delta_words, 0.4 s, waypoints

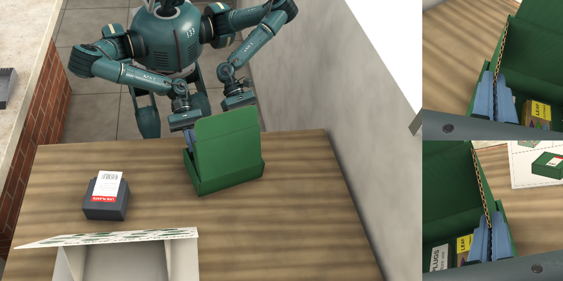R -40 915 718, 27 44 -86, -96 4 -29, 2. L 148 900 791, 39 49 -78, -89 -3 -46, 2. Base. Camera 1061, 2 77 63, 100 -2 0

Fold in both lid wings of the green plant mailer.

R left 10 down 42 away 14 tipnear 20 ccw 3 tipright 7 close 2 L left 7 down 40 away 22 tipnear 19 cw 3 tipright 9 close 2 B500500500
